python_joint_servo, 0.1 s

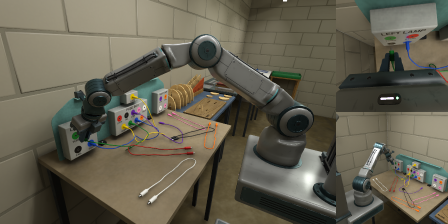R joints -23 53 17 66 -44 45 61, 721 332 133, 49 -4 -87, -7 -100 0, 12. Torso joints 556. Base. Camera 173 723 492, 42 -83 -37, -88 -46 4
arm.servo_j([-0.399, 0.925, 0.291, 1.157, -0.765, 0.780, 1.069])
arm.gripper.move(0.012)
torso.move(0.556)
base.move(0.000, 0.000, 0.000)

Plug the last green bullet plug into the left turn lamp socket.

arm.servo_j([-0.394, 0.945, 0.298, 1.115, -0.758, 0.797, 1.045])
arm.gripper.move(0.000)
